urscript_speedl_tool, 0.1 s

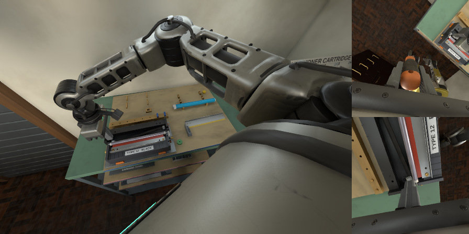R -261 404 227, 0 100 0, 23 0 -97, 0. L -378 130 7, 0 100 0, 79 0 61, 33. Base. Head -38 51. Camera 501, 0 78 63, 100 0 0

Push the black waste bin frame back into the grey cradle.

speedl(in_tool([-0.168, 0.064, 0.014, 0.00, 0.00, 0.00]), a=5) # right
rq_move(254) # right
speedl(in_tool([0.000, 0.000, 0.000, 0.00, 0.00, 0.00]), a=5) # left
rq_move(254) # left
set_base([0.000, 0.000, 0.00])
set_head([0.00, 0.00])
